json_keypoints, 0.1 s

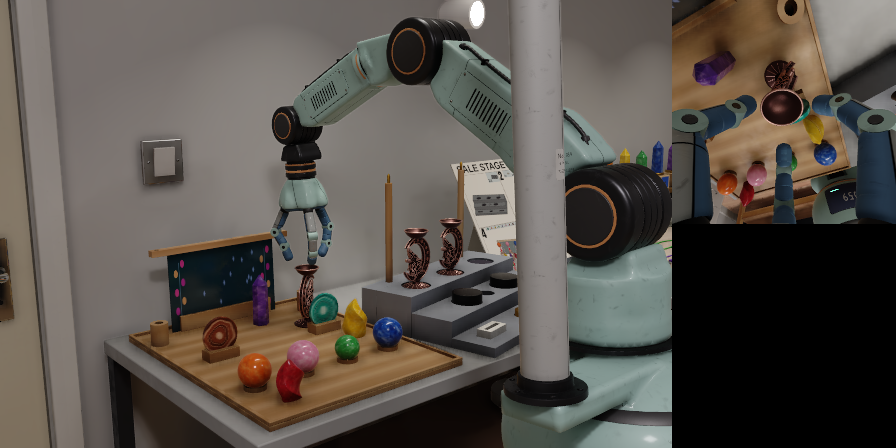R 616 38 152, -4 -3 -100, -80 -60 5, 60, tips 0 -38 147, 33 19 147, -33 19 147. Base. Camera -535 857 469, 78 -60 -18, -62 -79 -2
{"arm": {"points": [621.0, 41.5, 272.1, 648.2, 61.5, 150.1, 583.9, 13.5, 154.3], "thumb": [0.0, -37.8, 147.0], "index": [33.2, 19.2, 146.6], "middle": [-33.2, 19.1, 146.7]}, "base": [0.0, 0.0, 0.000]}

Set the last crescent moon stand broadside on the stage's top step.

{"arm": {"points": [620.9, 41.4, 270.7, 647.9, 61.3, 148.8, 584.1, 13.6, 153.0], "thumb": [0.0, -37.5, 146.2], "index": [33.0, 18.6, 147.0], "middle": [-33.3, 18.6, 147.1]}, "base": [0.0, 0.2, 0.000]}
